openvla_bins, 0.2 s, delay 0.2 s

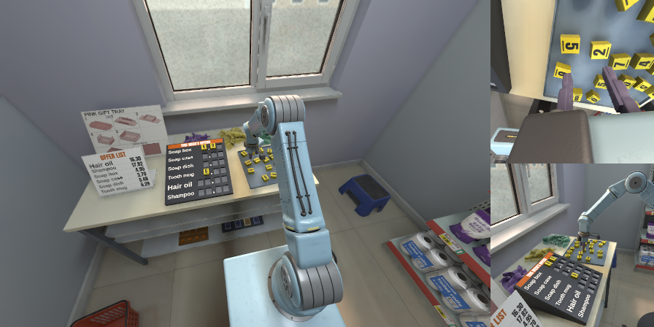R 32 -39 911, -2 62 78, 70 -55 46, 41. Camera 732, 0 -69 -73

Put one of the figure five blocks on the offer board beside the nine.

154 140 132 122 148 151 147
